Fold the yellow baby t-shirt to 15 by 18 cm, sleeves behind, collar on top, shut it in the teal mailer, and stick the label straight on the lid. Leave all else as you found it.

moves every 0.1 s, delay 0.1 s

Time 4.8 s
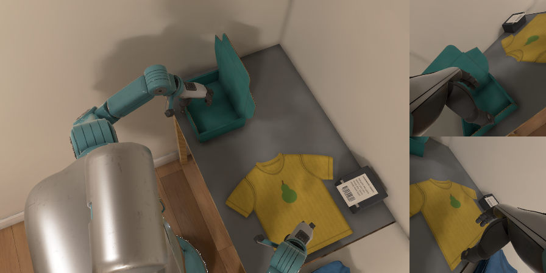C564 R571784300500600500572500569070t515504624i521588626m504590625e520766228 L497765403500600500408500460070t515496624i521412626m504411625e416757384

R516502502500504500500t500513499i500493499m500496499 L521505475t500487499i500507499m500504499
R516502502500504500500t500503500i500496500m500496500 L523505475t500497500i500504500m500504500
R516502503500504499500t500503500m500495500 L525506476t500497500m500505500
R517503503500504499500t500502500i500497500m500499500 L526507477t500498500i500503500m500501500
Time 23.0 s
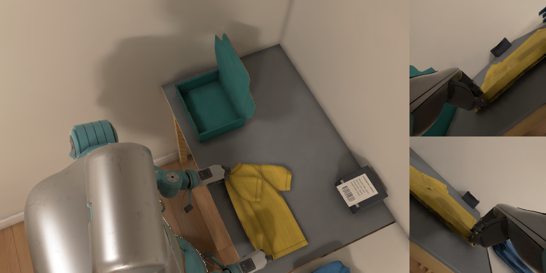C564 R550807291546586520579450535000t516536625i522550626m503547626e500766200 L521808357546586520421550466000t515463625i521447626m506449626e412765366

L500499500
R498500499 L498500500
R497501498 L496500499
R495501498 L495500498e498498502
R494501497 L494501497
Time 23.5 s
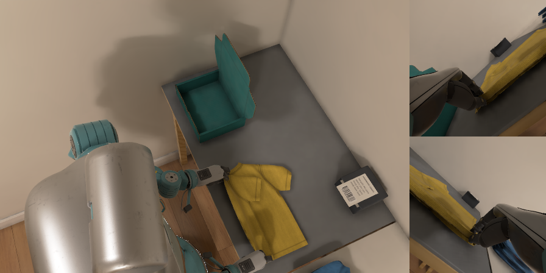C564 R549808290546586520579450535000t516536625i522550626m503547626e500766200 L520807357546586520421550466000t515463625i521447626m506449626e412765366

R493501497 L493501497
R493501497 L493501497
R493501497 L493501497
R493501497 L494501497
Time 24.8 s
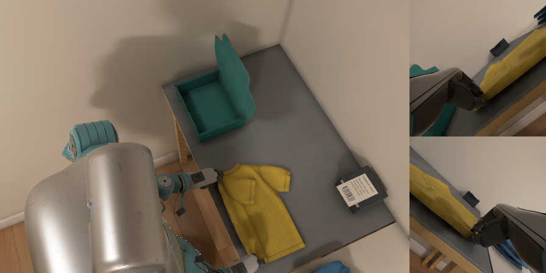C564 R544808288546586520579450535000t516536625i522550626m503547626e497765197 L515808355546586520421550466000t515463625i521447626m506449626e407763365

Rt500499498i499509500m500516500 Lt501502498i500490500m500487499
Rt499481500i500520500m500523500 Lt499519500i500479500m502474501
Rt499477500i499523500m501526500 Lt499525500i500480499m501479500
Rt500480500i499520499m501517499 Li500482499m501484500
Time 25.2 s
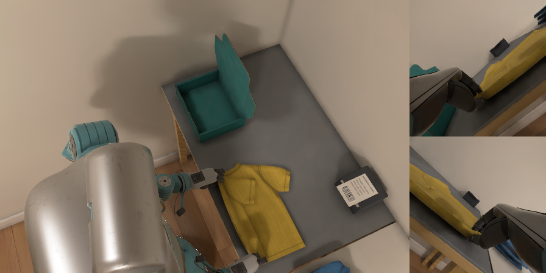C564 R544808288546586520579450535010t516534624i522558626m504560626e497765197 L515808355546586520421550466011t516464624i521439626m504438625e407763365

Rm500508499 Lt500511499i500492499
Rt500491500i500504500 Lt500509500i500497500
Rt500491500 Lm500499500
Rt500490500 Lt500509501
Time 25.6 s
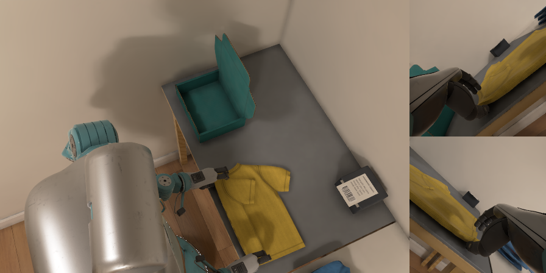C564 R544808288546586521579449534042t515521624i521577625m504577625e497765197 L515808355546586520421550466042t515480623i521423625m504423625e408763365

Rt500490500
R499502499t500490501 Lt500509501
Rt500490501 L498502500t500509501
R498502499 L498502499t500510501
L498502499
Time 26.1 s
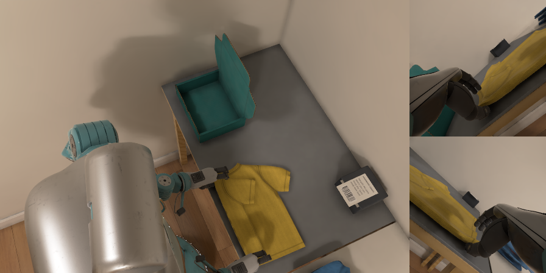C564 R544807288546586521579449534044t516518624i521577626m504577625e498765197 L515807355546586520421551466044t515481624i521423625m504423625e407763365

R498502499t499491501 L498502499t500510501
R498502499t499491501 L498502499
R497502499 L497502499
R497502498 L497502499t500509501
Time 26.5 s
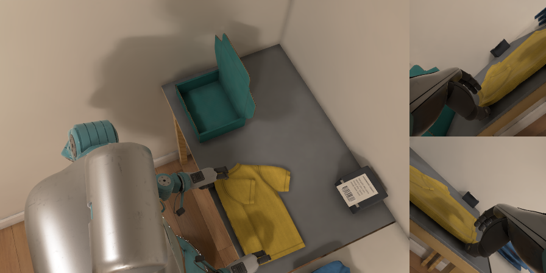C564 R544807288546586521579449534046t515517624i521577626m504577625e497765197 L515807354546586520421551466045t515483624i521423625m504423625e407763365

R497502498 L497501499
R497501498499500501500 L497501499499500501500
R496500498 L496500498499500502500
R495498498499500502500 L495499498t500506500
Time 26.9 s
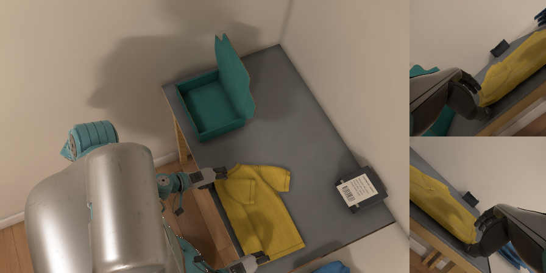C564 R543807287545587520580450535048t515514625i521577626m504577625e497765197 L514807354546587519420550465048t515486625i521423625m504423625e406763366

R495497498t500496500 L495497498500500502500
R496495498499500502500t500499500 L496495498499500502500t499502500
R498493499499500503500t500505500 L498492499499500502500t500497500
R500491499498500504500t500507500 L500491500499500503500t500494500
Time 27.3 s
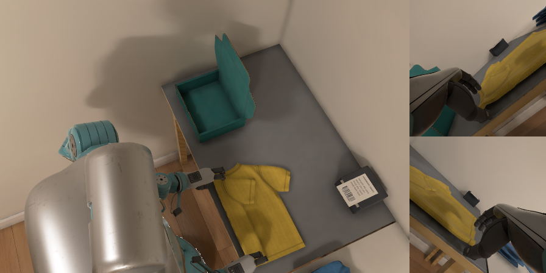C564 R541805287543588519581453535052t515510625i521577626m504577625e496765196 L512805353543588518419547465052t515490625i521423625m504423625e405762366

R501489500498500504500 L501489501498499505500t500494499
R502487501498500505500 L502487501497500506500
R502486501497500506500 L502486501497500506500
R502486501497500506500 L502486501497500506500t500499500
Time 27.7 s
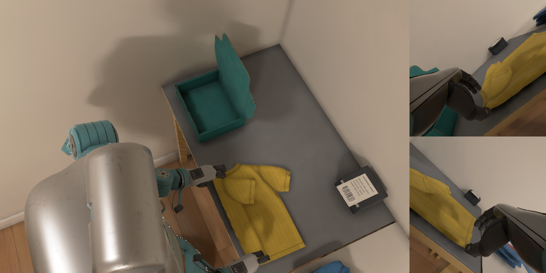C564 R541800287536592516584460537046t515516625i521577626m504577625e498764196 L512800353536592516416540463046t515484624i521423625m504423625e407762369

R504487502497500507500 L505487502497500507500
R507488504497500507500 L508488503497500507500
R513488506497500507500 L513488505497500507500
R518488508496500508500 L517488508497500508500
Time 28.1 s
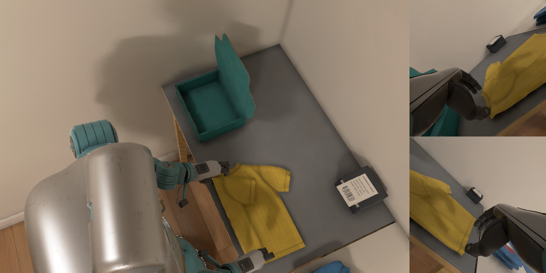C564 R543795288527596512588470538046t515516625i521577626m504577625e502765199 L514795354527596512413529461045t515483624i521423625m504423625e413763371

R522489510496500508500e526500520 L522488509497500508500e536505510
R523490510497500507500 L524489510497500507500
R516493507 L516493507498500505500
R505497503500500502500
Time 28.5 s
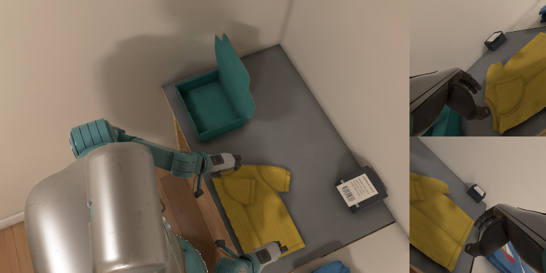C564 R552790291517598507590482539046t515516625i521577626m504577625e512765206 L523790358516598508410518460045t515483624i521423625m504423625e427765375

hold
R499500499500500500500
hold
R500500500
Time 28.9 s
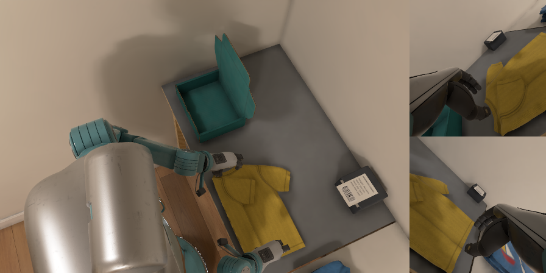C564 R552790291516598507590483539046t515516625i521577626m504577625e513765207 L523790358515599507410517460045t515483624i521423625m504423625e429766375

R502500501t500505500i500494500m500496501 L502500500t500495500i500505500m500505500
R506500503500500501500 L508500500499500500500
R509501504499500501500t500505500i500494500m500495500 L513501500499500501500i500505500m500505500
R511500504499500502500t500505500i500495500m500494500 L516501500499500502500t500496500i500504500m500504500
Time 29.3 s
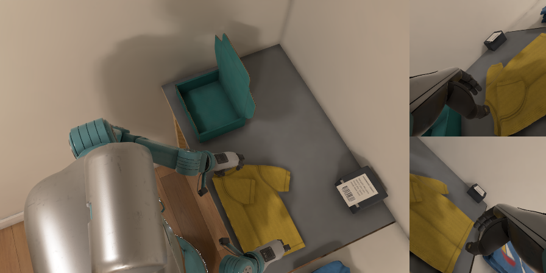C564 R554790292515599507590483540038t515520625i521572626m504574626e513765208 L525790358515599507410517460037t515479624i521427625m504427625e430766375

R512500505499500502500t500503499i500497499m500498499 L517500499m500501500
R513500505499500502500t501512497i500492498m500496499 L519500500499500502500t501488498i500508499m500504499
R514502505499500502500t500502500i500498500m500499500 L520501500499500502500t500499500i500501500m500501500
R514502506499500502500t501507498i500495499m500497499 L522501500499500502500t500492498i500506499m500504499
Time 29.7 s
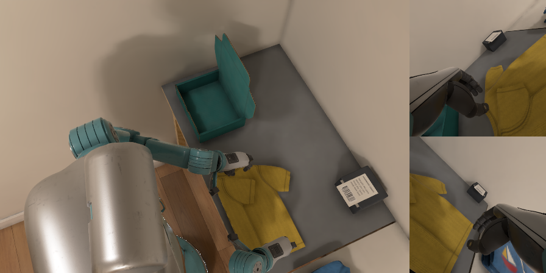C564 R559790294512599505591487540025t515528623i521566624m504569625e517765211 L533790358512599505409513460025t516472624i521433625m504430625e439767373

R515502506499500503500t500496501i500503501m500500501 L523501500499500502500t499504501i500497500m500500501
R516503506499500503500t500497501 L523501501499500502500
R516503506499500503500i500504501 L524502501499500502500m500499500
R515503506499500503500 L525502501499500503500
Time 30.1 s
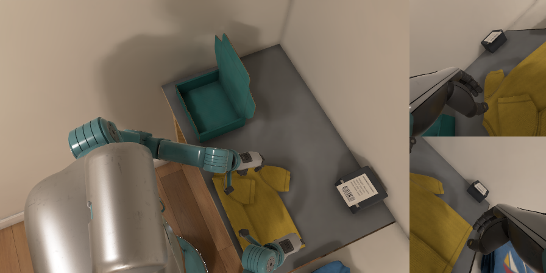C564 R565792297508600503591492540027t515526624i521567625m504569626e521764216 L543791358509600504409510460028t515474624i521432625m504431626e449767371

R515503506499500503500 L525502501499500503500
R516504506499500503500 L524502502498500502500t500501500
R516506506499500502500 L524503502499500502500
R516507507499500501500 L525503502499500502500
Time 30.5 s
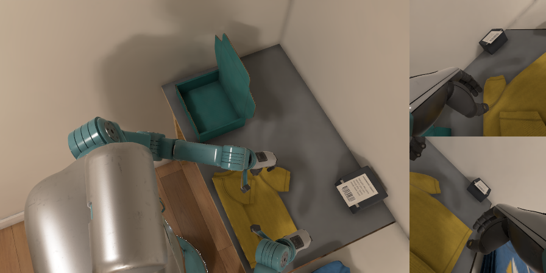C564 R572793299503600502592496540029t515525625i521568625m504569626e524763220 L553792359504600502409505460029t515475624i521431625m504431625e460766369

R516509506499500501500e509496508 L526505502
R516510506500500501500 L526507503499500501500e522490501
R514512505500500501500 L526510503e522486506
R512513505500500501500 L525512504500500501500e521487504
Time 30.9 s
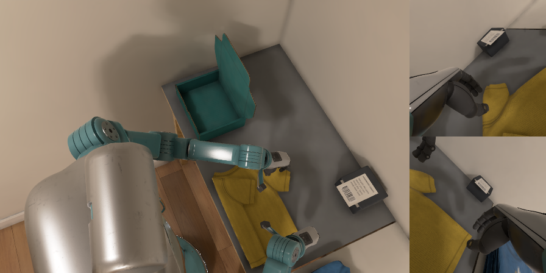C564 R579797302501600501592499540029t515525625i521568625m504569626e528761224 L564795359502600501408502460030t515476624i521431625m504431625e470762368

R509513504 L521514504e517491498
R506513502 L517514503499500500500
R503512501500500500500 L512513502499500500500
R501513501 L507514501
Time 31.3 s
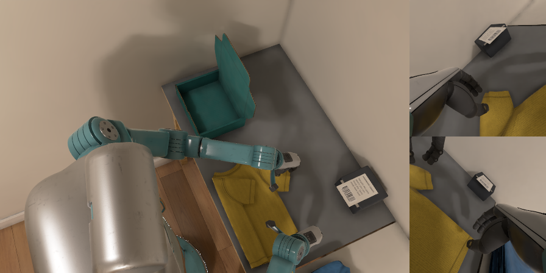C564 R582803303500600500592500540029t515525625i521568625m504569626e529761226 L573801361500600500409500460030t515476624i521431625m504431625e478758367

R501513500 L504515500
R500512500500500500500 L502516500500500500500
R500511500 L501515500
R500510500 L500514500
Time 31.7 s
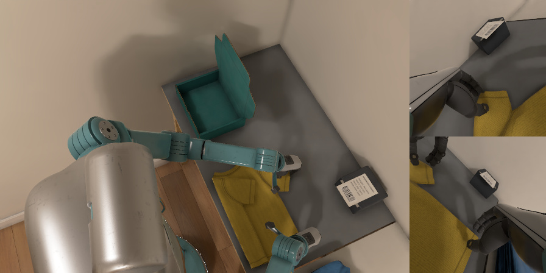C564 R582808303500600500592500540029t515525625i521568625m504569626e528762227 L574807361500600500408500460030t515476624i521431625m504431625e480757365

R500507500 L500510500
R500503500 L500505500
hold
L500501500
hold
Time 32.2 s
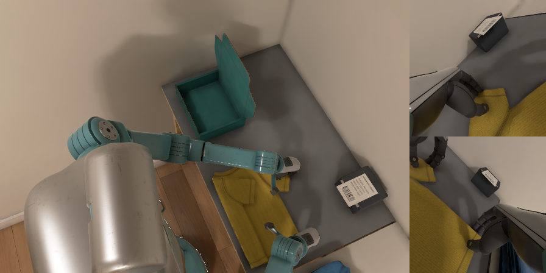C564 R582810303500600500592500540029t515525625i521568625m504569626e527762228 L575811361500600500408500460030t515476624i521431625m504431625e480758364

Rt500506500i500495500m500494500 Lt500495500i500504500m500504500
hold
Rt500506500i500494500m500494500 Lt500495500m500504500
Rt500506500i500494500m500494500 Lt500495500i500504500m500504500
Rt500505500i500494500m500494500 Lt500495500i500504500m500504500
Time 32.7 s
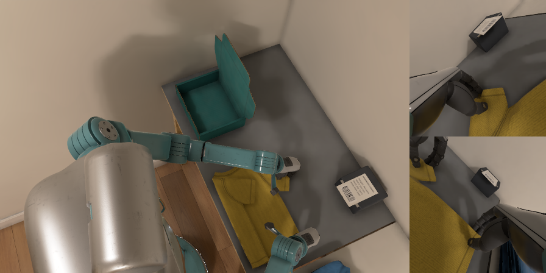C564 R582810303500600500592500540018t515530625i521563626m504563626e527762228 L574811361500600500408500460022t515471624i521435625m504435625e480758364

Rt500506500i500494500m500494500 Lm500504500
Rt500506499i500494499m500493499 Lt500495500i500504500m500504500
Rt500506499i500494499m500493499 Lt500495499i500504500m500504500
Rt500506500i500494500m500494500 Lt500495499i500504500m500504500
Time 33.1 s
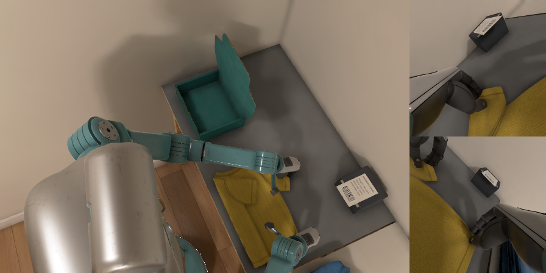C564 R582810303500600500592500540005t515535625i521556625m504555626e527762228 L574811361500600500408500460012t515467625i521439625m504440625e480758364

Rt500505500m500495500 Lt500495500i500504500m500504500
Rt500505500i500495500m500494500 Li500504500m500505500
Rt500508499i500494498 Lt500496500i500505500m500505500
Rt501511497i499492498m500496498 Lt500494500i500505500m500505500
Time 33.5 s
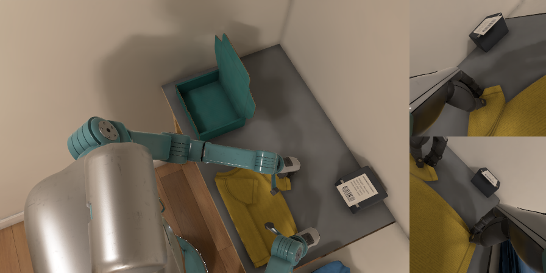C564 R582810304500600500592500540000t515537626i522552626m504550627e527762228 L574810361500600500408500460004t515463625i521444625m504445625e480758364

Rt502524491i498486494m501492495 Lt500494500i500505500m500505500
Rt504535484i497479490m501487492 Lt500494500i500506500m500505500
Rt505536482i497476488 Lt500498499i500507499m500506500
Lt501490497m500503498
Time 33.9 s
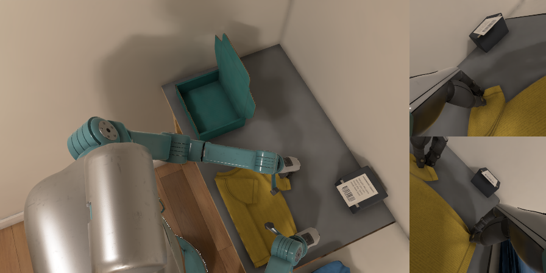C564 R582810303500600500592500540000t515538626i521551626m506550626e527762228 L575810361500600500408500460000t515462626i521446627m504449626e480758364

Rt504536483 Lt502476492i498514495m500507496
Lt504465485i497520490m501510493
Lt504463482i497523488m501511493
Lt504463482
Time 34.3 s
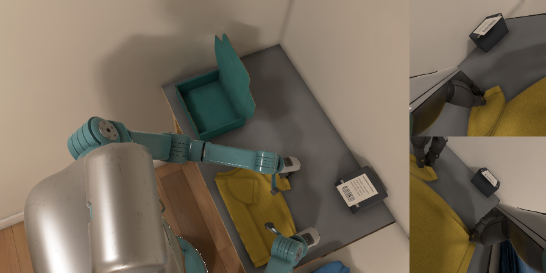C564 R582810303500600500592500540000t515538626i521549625m507550626e527762228 L575810361500600500408500460000t515461626i522448626m506450626e480758364

Li496523489
Lt503464483
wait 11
R499500499500500499500 L499497499
R498498499501500498500 L498493499501500499500
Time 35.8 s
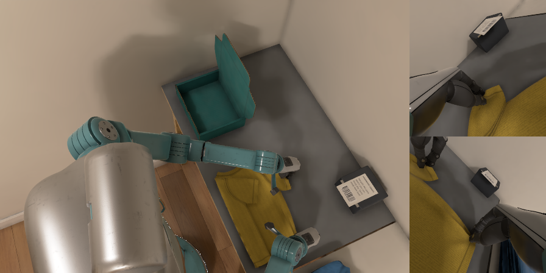C564 R582810304500600500592499540000t515538626i521549625m508550626e527762228 L574810361500600500408500460000t516460626i523447626m508449626e480758364

R498495498502500496500 L497489499501500498500
R498493498502500495500 L495486498501500497500
R497493499502500495500 L494484497501500497500
R495494499502500494500 L492485496501500497500
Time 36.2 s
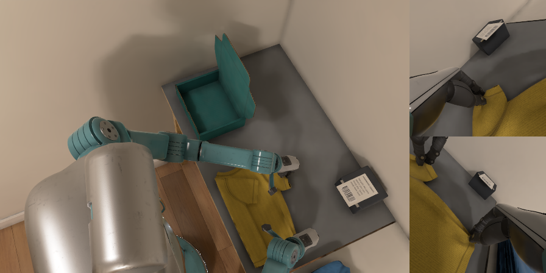C564 R582808303506600503591493540000t515538626i521549625m507550626e526763225 L573805360503600501408504460000t516460626i523447626m508449626e478759365

R494494498503500494500 L490485495501500497500
R494494497503500494500 L488484495502500497500
R494495496503500493500 L486485495502500496500
R493497497503500493500 L485487493502500496500
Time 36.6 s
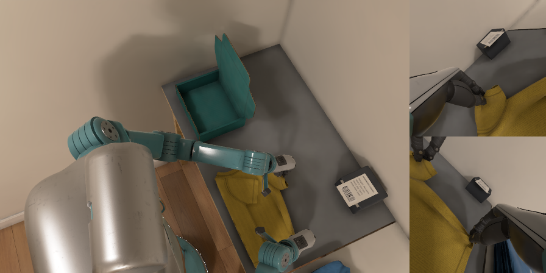C564 R580805302515599507590483540000t514538626i521548625m507550626e522764222 L568798358508600504409509460000t516460626i523447626m508449626e473761367

R494497497503500494500 L484489493502500496500
R494498497503500494500 L483492492502500496500e484505504
R494499498502500494500 L483494492502500495500
R495499498502500494500 L484495493502500495500
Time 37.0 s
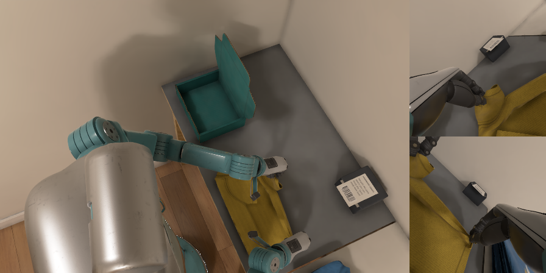C564 R577804301525596511588473539000t514538626i521548625m507550626e518766218 L562794355515599507410516460000t516460626i523447626m508449626e466764368

R495499498503500494500 L485497493502500496500
R496500498502500495500e494501494 L486498494502500496500
R497500499502500496500e497501496 L487498494502500496500
R498500499501500497500 L489499495
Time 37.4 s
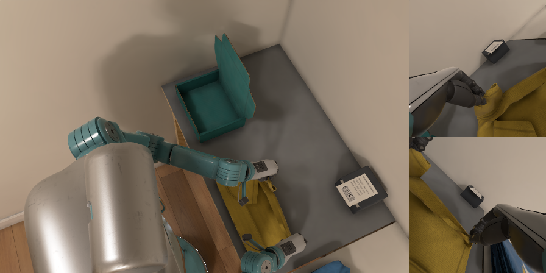C564 R576804300532594514586465538000t514538626i521548625m507550626e514767215 L555792353522597509411524461000t516460626i523447626m508449626e458766369

R498501499501500498500 L494500497501500499500
hold
L500501500
hold
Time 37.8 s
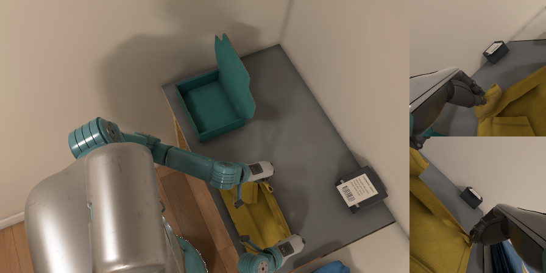C564 R575804300534593515585462537000t514538626i521548625m507550626e513767214 L553792352524597511412526461000t516460626i523447626m508449626e455767368

hold
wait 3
L497501498500500499500
R499500499501500498500 L493502497501500498500
R498500499501500497500 L491503496502500497500
